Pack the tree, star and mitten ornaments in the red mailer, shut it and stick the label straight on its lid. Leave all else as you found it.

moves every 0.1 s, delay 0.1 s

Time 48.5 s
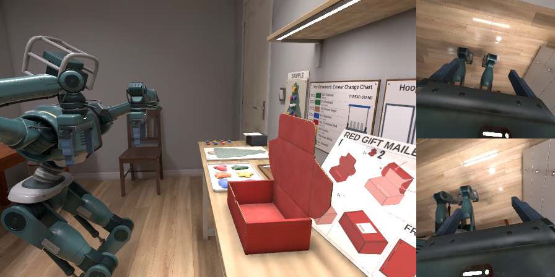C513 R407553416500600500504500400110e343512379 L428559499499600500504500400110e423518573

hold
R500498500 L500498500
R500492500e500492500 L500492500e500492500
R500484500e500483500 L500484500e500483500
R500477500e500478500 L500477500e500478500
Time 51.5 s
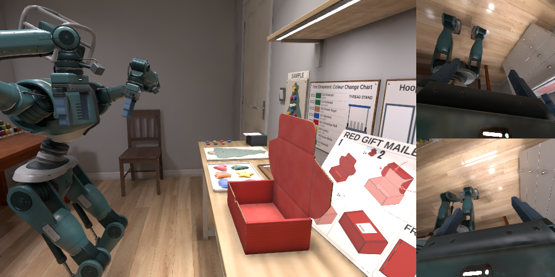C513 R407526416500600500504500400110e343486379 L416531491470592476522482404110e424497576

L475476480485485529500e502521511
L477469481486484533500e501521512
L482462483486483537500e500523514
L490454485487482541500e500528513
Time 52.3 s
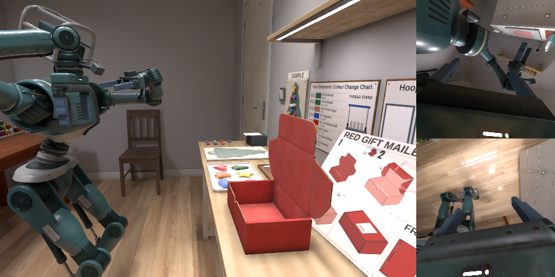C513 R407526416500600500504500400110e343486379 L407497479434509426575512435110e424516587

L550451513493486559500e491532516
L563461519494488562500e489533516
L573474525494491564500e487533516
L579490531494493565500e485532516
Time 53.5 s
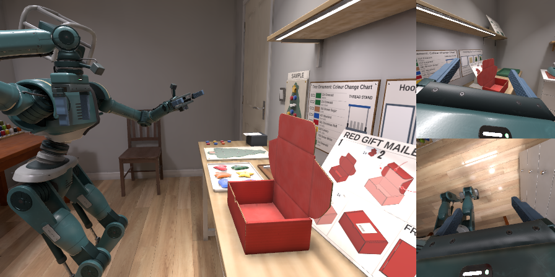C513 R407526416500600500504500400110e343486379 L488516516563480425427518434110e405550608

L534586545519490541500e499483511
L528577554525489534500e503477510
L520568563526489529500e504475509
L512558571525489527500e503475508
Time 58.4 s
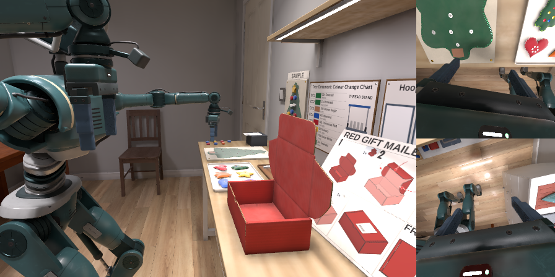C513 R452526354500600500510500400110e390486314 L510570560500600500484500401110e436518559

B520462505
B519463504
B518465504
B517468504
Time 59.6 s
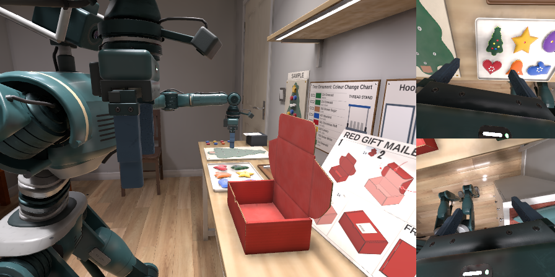C513 R479526320499600500513500401110e419486278 L531570527500600500487500401110e456518525

B506490501
B504493501
B502496501
hold
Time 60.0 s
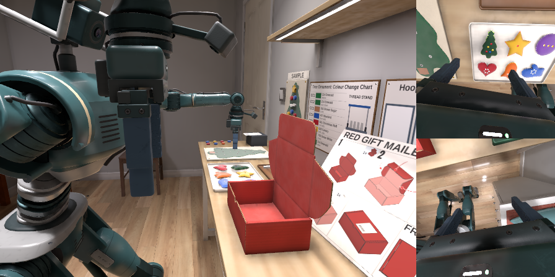C513 R483526316499600500513500401110e422486274 L534570523500600500487500401110e459518520

hold
hold
hold
L504512498500497500487
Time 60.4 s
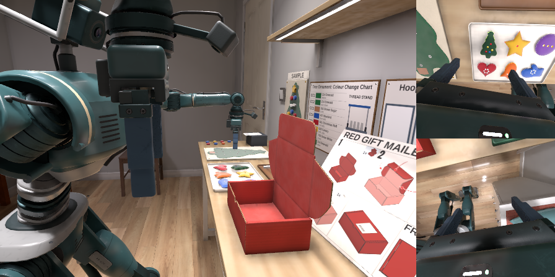C513 R483526316500600500513500401110e422486274 L534570523500600500487500401110e459518520

L508524497500494500468
L512535495500492500500
L513538495500491499469
L510538495500492499500
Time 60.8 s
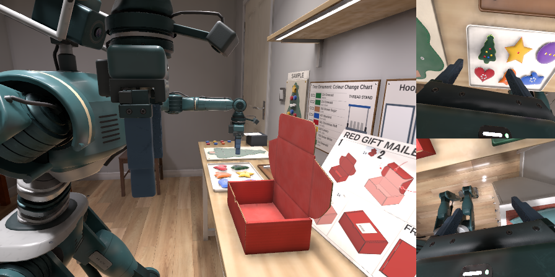C513 R483526316500600500513500401110e422486274 L537578522500600500495500400091e462521518

L507535497500494500500
L504530498
L501525499
L500514500
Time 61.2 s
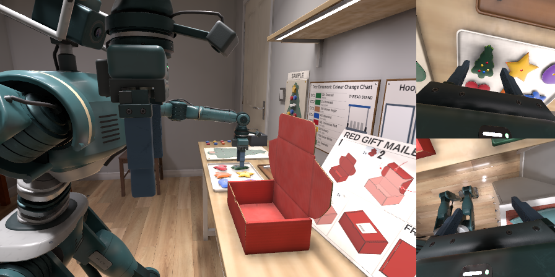C513 R483526316500600500513500401110e422486274 L540593521499600500504500400069e466528513

L500505500
hold
hold
hold
L500502501
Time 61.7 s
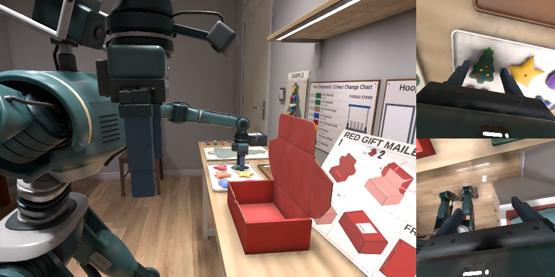C513 R483526316500600500513500401110e422486274 L540597521500600500504500400069e467530512

L500504500
L500506500
L500505500
L500500500
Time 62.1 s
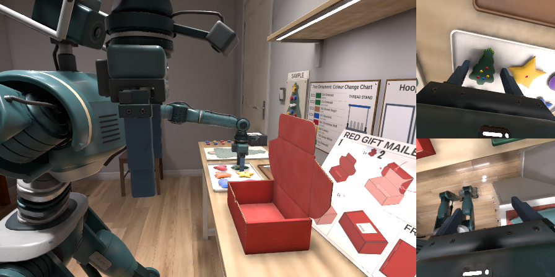C513 R483526316500600500513500401110e422486274 L540598521500600500503500400069e467531512

hold
hold
hold
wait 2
L500499501500500499462
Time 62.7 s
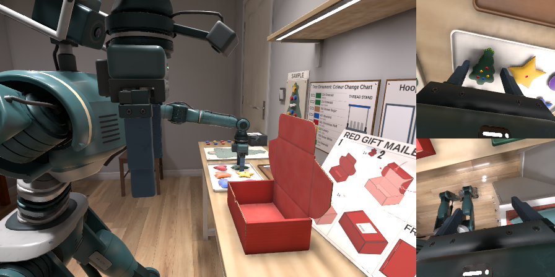C513 R483526316500600500513500401110e422486274 L540598521500600500504500400069e467531512

L500498501
hold
hold
hold
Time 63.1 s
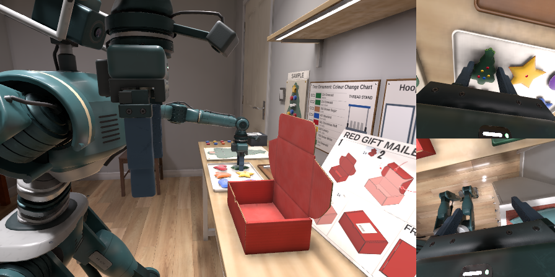C513 R483526316500600500513500401110e422486274 L540598521501600500504500400049e466531513

hold
hold
hold
hold
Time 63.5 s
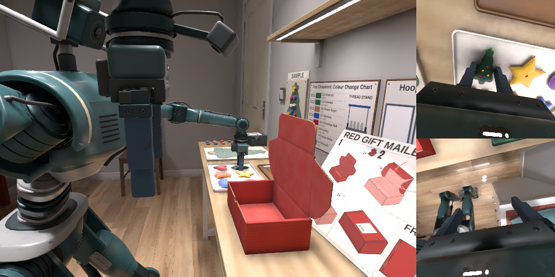C513 R483526316500600500513500401110e422486274 L540598521501600500504500400040e466531513

hold
L500488500
L500475499501500501500
L499467494
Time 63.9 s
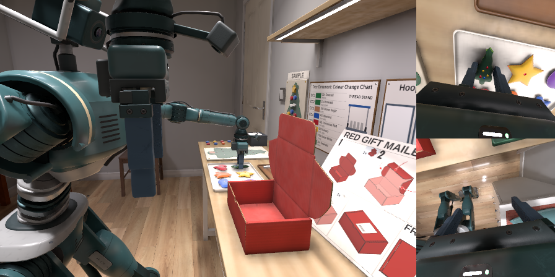C513 R483526316500600500513500401110e422486274 L540594521501600500503500400036e466530513

L497469486500499500495
L494477470
L492486454
L490491445500499500500e497495503
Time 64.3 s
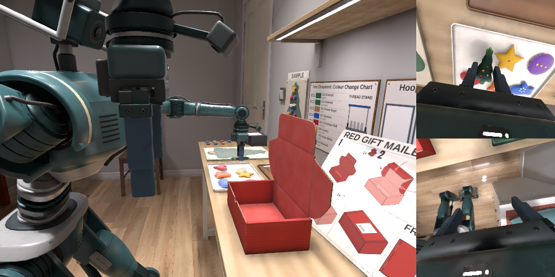C513 R483526316500600500513500401110e422486274 L538583512500600500504500400035e464525516

L490493442
L490493441499499500500
L491493440
L492493440499499500500
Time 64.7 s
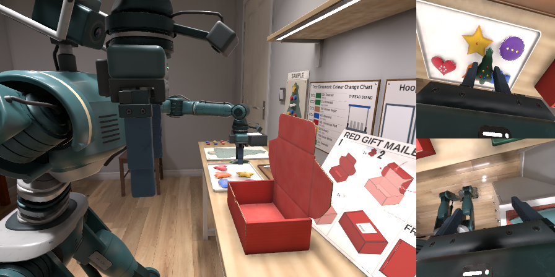C513 R483526316500600500513500401110e422486274 L534580487500600500506500400035e464524516

L493493441e517497484
L494493441500499500500e518497481
L494492441500499500500e521496477
L496492441499499500500
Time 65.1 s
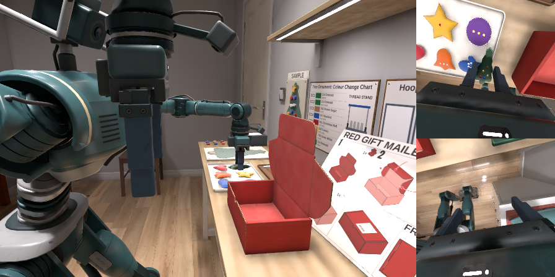C513 R483526316500600500513500401110e422486274 L531577462500600500507500400035e471524509

L498492441499499500500
L499492441
L500493441500499500500
L502494441
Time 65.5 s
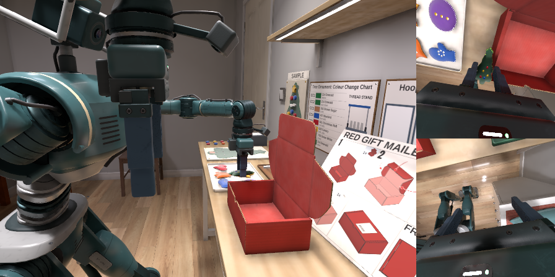C513 R483526316500600500513500401110e422486274 L529574437499600500508500400035e480523496

L504494441e518494454
L505494441
L507495441500499499500
L508496442
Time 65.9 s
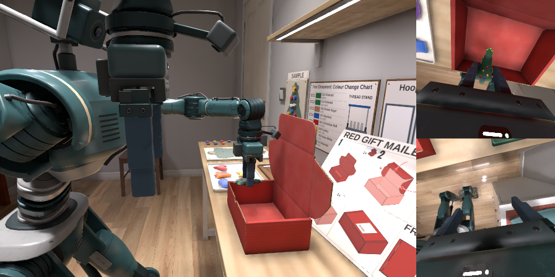C513 R483526316500600500513500401110e422485273 L531571411499600500509500400035e488521476

L509496445
L507497456500500500500
L505498469
L504499484
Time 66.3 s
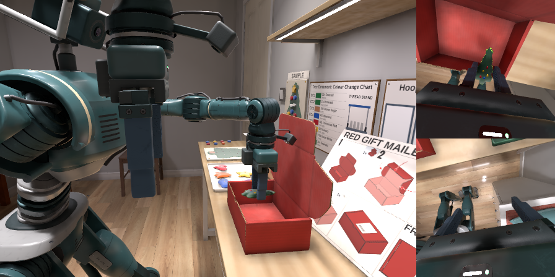C513 R483526316500600500513500401110e422486273 L534570390499600501510501400035e490520452

L502499495
hold
hold
hold
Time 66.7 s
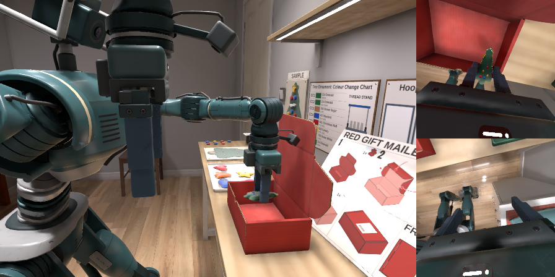C513 R483526316500600500513500401110e422486273 L534569388500600501510501400035e489520447

hold
L500513500
L499526500e499511502
L499535500499500500500e499514504
L500536500
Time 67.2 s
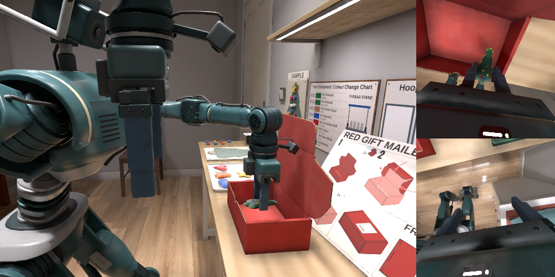C513 R483526316500600500513500401110e422486273 L534576388500600501510501400035e489522447

L500537500
L499536500
L499533500
L500527500500500499522
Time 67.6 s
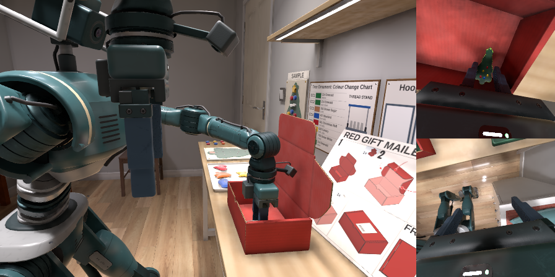C513 R483526316500600500513500401110e422486274 L534592388500600500510500401035e488530447

L500515499
hold
L500500500
hold
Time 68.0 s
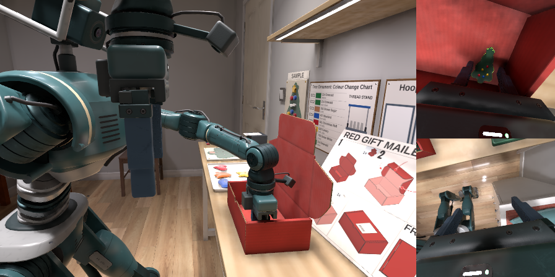C513 R483526316500600500513500401110e422486274 L534598388500600500510500401057e488534446

hold
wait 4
L500487500
L500474500
L500462500
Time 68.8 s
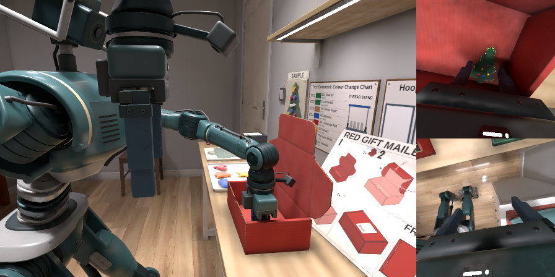C513 R483526316500600500513500401110e422486274 L534596388500600500510500401057e488533446

L500457502500499501503e503476507
L498458510500497501500
L496466520500495500508
L492480536500490500500
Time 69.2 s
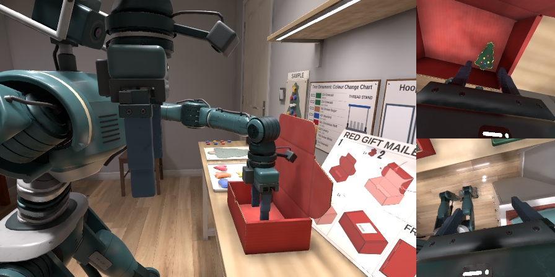C513 R483526316500600500513500401110e422486274 L534579389500600500512500401060e490524450

L489493550500486500506
L488499556500483501500e493501559
L487500557500483501506e489499557
L487500557501483500500
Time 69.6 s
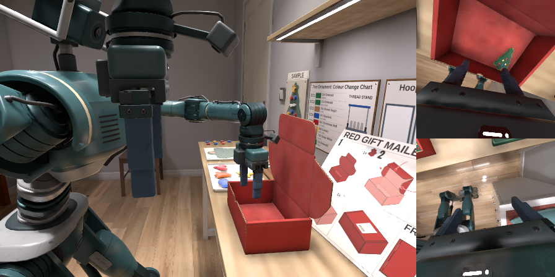C513 R483526316500600500513500401110e422486273 L530573408500600499530499405072e489523471

L487501557501484500507
L487500557500484501500
L486500557500483501503
L486500557500483501500e471498545
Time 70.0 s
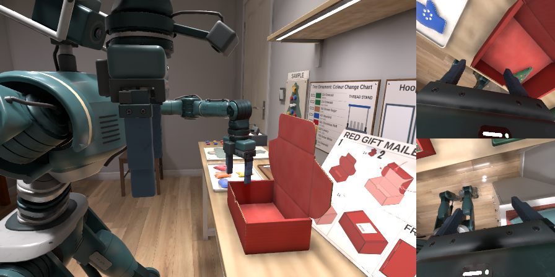C513 R483526316500600500513500401110e422486274 L524573432500600500552500414085e481523493

L487500557500484500500
L488500556501484500500
L488500553501485501500
L491500542500488501500
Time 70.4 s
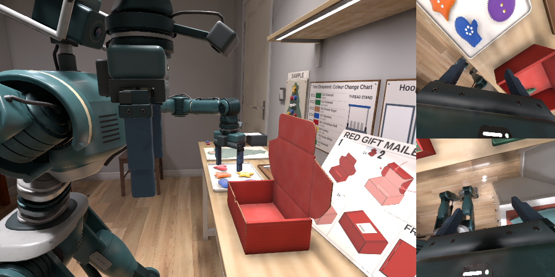C513 R483526316500600500513500401110e422486273 L519573456500600500571500430088e468523512

L493500530500491500500
L496500515
hold
L500500500
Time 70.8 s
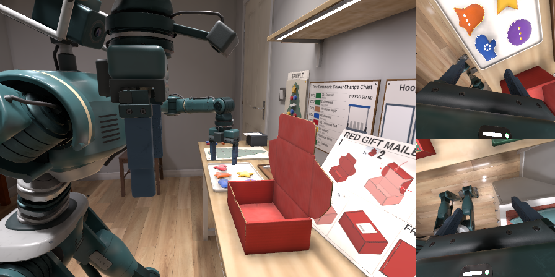C513 R483526316500600500513500401110e422486273 L516573470500600499580500440088e460523519

hold
L501502501
L502510504500499500500
L503520509500499500497
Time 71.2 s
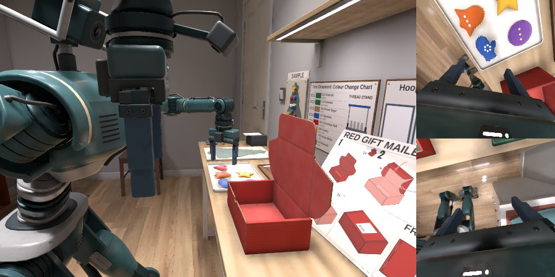C513 R483526316500600500513500401110e422486273 L516574470500600500580500440088e460523519

L505528513
L506533514500499500500e497508501
L504533512
L502531508
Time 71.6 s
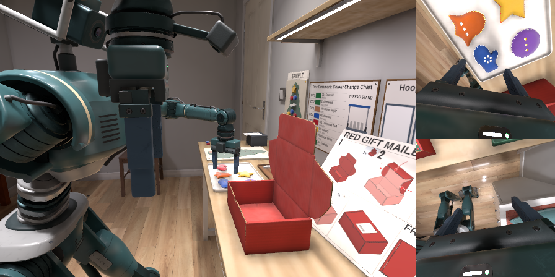C513 R483526316500600500513500401110e422486273 L518586475500600500581500441085e458527520

L501527503
L500522500
L500512500
L500504500500500500500
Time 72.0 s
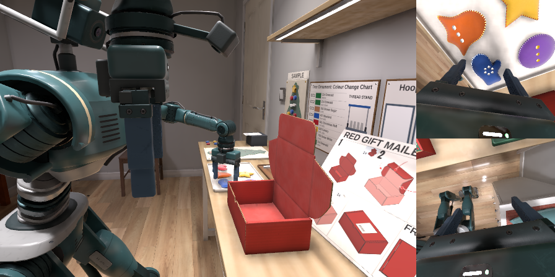C513 R483526316500600500513500401110e422486273 L519597477500600500581500441085e458531519

hold
hold
L500501500
L500503500
L500505500
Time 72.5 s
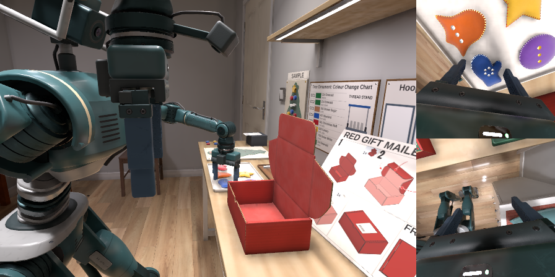C513 R483526316500600500513500401110e422486273 L519597477500600500581500441085e458531519

L500506499
L500506499
L500505500
L500500500
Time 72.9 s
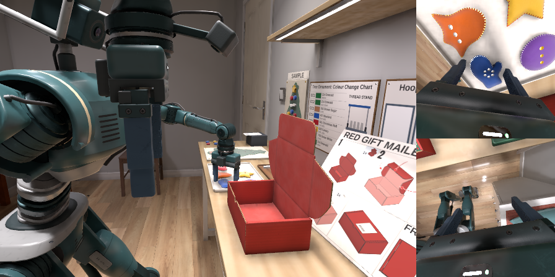C513 R483526316500600500513500401110e422486273 L519599477500600500581500441084e458532519

hold
hold
hold
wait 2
L500499501500500500460
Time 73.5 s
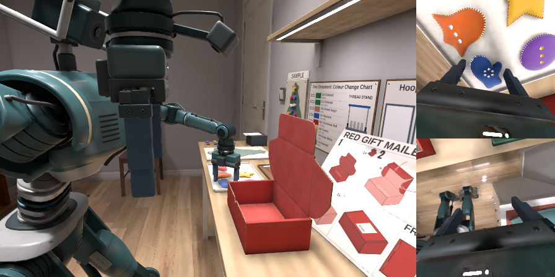C513 R483526316500600500513500401110e422486273 L519599477500600500581500441085e458532519

L500498501
hold
L500499500501500500500
hold
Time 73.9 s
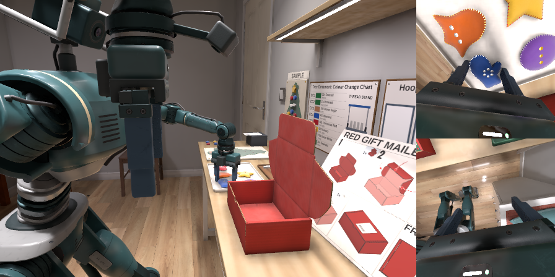C513 R483526316500600500513500401110e422486273 L519598477500600500581500441069e458532519

hold
hold
hold
hold
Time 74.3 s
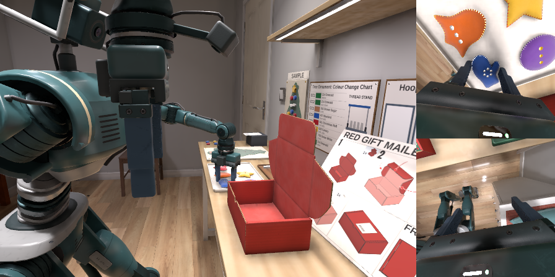C513 R483526316500600500513500401110e422486273 L519598477500600501581501441059e458532519

hold
L500487500
L500473500499500500500
L502466496499502500500
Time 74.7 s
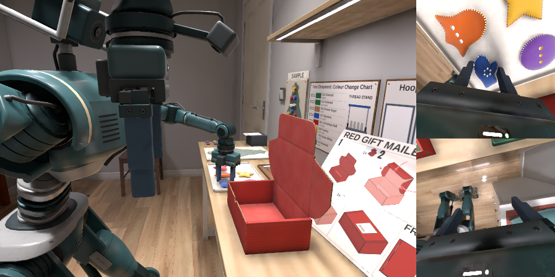C513 R483526316500600500513500401110e422486273 L519596477500600501581501441052e458531519

L504467489500505500500
L510473471500512500492
L515481454500520500504
L518485444500524500500e537493466
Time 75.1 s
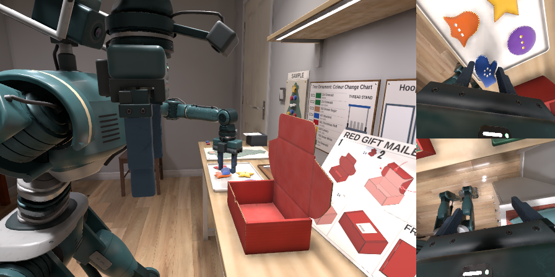C513 R483526316500600500513500401110e422486273 L521583471500600500576500435049e462527517

L518485442500525500500
L519484442500525500504
L519485442500525500500
L519485443500525500500
